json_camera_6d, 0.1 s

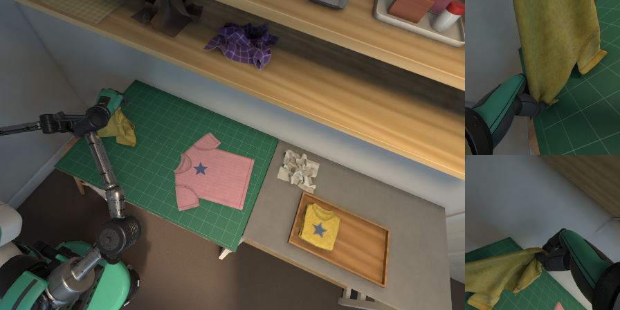R -445 -192 869, -9 0 100, 11 -99 1, 0, tips 25 49 121, 15 61 126, 5 50 121, -12 52 122, -27 55 109. L -661 -100 1089, -9 48 87, -40 79 -47, 0, tips 18 -45 124, 22 -53 126, 4 -50 128, -13 -47 121, -28 -49 109. Base. Camera 1007, 12 -48 -87
{"right": {"position": [-0.445, -0.192, 0.869], "rotation": [-0.990, -0.112, -0.086, 0.112, -0.994, 0.010], "gripper": 0.000, "thumb": [0.025, 0.049, 0.121], "index": [0.015, 0.061, 0.126], "middle": [0.005, 0.050, 0.121], "ring": [-0.012, 0.052, 0.122], "little": [-0.027, 0.055, 0.109]}, "left": {"position": [-0.661, -0.100, 1.089], "rotation": [0.914, 0.387, -0.123, -0.397, 0.786, -0.474], "gripper": 0.000, "thumb": [0.018, -0.045, 0.124], "index": [0.022, -0.053, 0.126], "middle": [0.004, -0.050, 0.128], "ring": [-0.013, -0.047, 0.121], "little": [-0.028, -0.049, 0.109]}, "base": [0.000, 0.000, 0.000]}

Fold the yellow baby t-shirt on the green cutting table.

{"right": {"position": [-0.447, -0.192, 0.867], "rotation": [-0.990, -0.113, -0.084, 0.112, -0.994, 0.009], "gripper": 0.000, "thumb": [0.021, 0.077, 0.104], "index": [0.019, 0.037, 0.116], "middle": [0.004, 0.049, 0.121], "ring": [-0.012, 0.052, 0.122], "little": [-0.027, 0.055, 0.109]}, "left": {"position": [-0.675, -0.108, 1.090], "rotation": [0.916, 0.385, -0.109, -0.388, 0.790, -0.474], "gripper": 0.000, "thumb": [0.021, -0.082, 0.101], "index": [0.019, -0.028, 0.114], "middle": [0.005, -0.036, 0.119], "ring": [-0.013, -0.047, 0.122], "little": [-0.028, -0.049, 0.109]}, "base": [0.000, 0.000, 0.000]}
